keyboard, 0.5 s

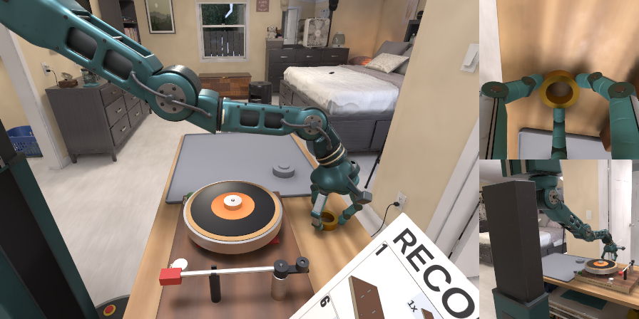R 205 404 464, 0 100 0, -97 0 24, 52, tips 0 -34 153, 30 17 153, -30 17 152. Base. Camera 423, 0 47 88, 100 1 0

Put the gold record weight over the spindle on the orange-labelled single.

> a3 r22 s1 x17 thumb 0 10 -4 index -11 -6 -5 middle 12 -6 -5
